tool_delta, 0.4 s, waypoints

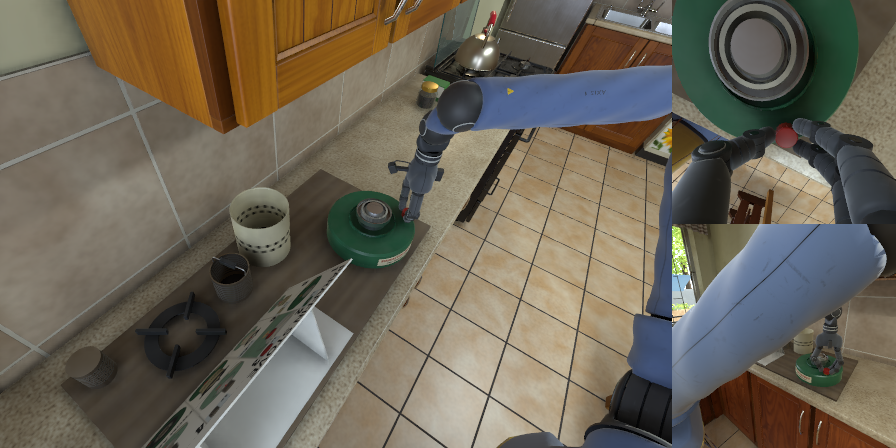R 254 636 623, 1 100 0, 15 0 99, 21, tips 0 -22 177, 15 21 178, -15 23 178. Camera 739, 6 75 66, 100 -8 0

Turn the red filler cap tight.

R500500500500501520483t500510496i500493498m500491498
